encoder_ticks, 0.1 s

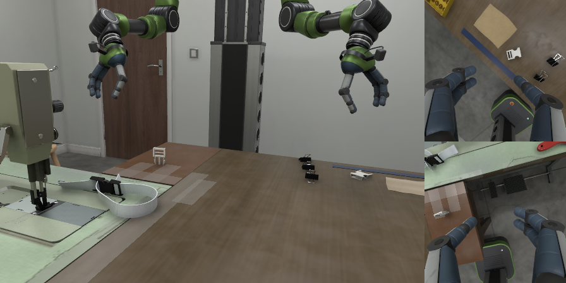R joints 5 13 74 43 -69 76, 631 -199 184, 36 -4 -93, -14 -99 -1, 64, tips 0 -41 146, 12 40 147, -12 40 147. L joints 41 12 78 29 -82 78, 486 534 185, 6 30 -95, 58 -78 -21, 65, tips 0 42 146, 12 -41 147, -12 -41 147. Torso joints 844. Camera 1416 436 280, -91 -33 -24, -35 94 3
2105,2193,2892,2536,1260,2915,64,0,-41,146,12,40,147,-12,40,147,2512,2189,2937,2381,1112,2934,65,0,42,146,12,-41,147,-12,-41,147,844

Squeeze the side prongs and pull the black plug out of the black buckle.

2081,2177,2884,2536,1306,2808,53,0,-37,146,12,37,147,-12,37,147,2458,2187,2923,2352,1084,2732,45,0,30,146,12,-29,147,-12,-29,147,844
